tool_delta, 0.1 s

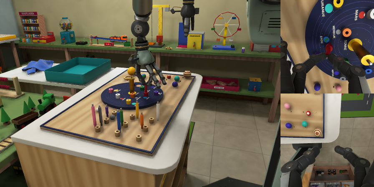R 253 185 1252, 0 100 0, 29 0 96, 31, tips 0 -25 145, 23 102 129, 0 23 146, -23 102 129. L 14 346 926, 8 100 -7, -78 10 62, 1, tips 0 10 144, 23 -86 141, 0 -9 145, -23 -86 141. Base. Camera 435, -1 40 92, 100 3 0

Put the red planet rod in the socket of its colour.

R501500500500500500499t500500500i500500500m500500500r500500500 L500500500500500500501t500500500i500502501m500499499r500502501 B500500500
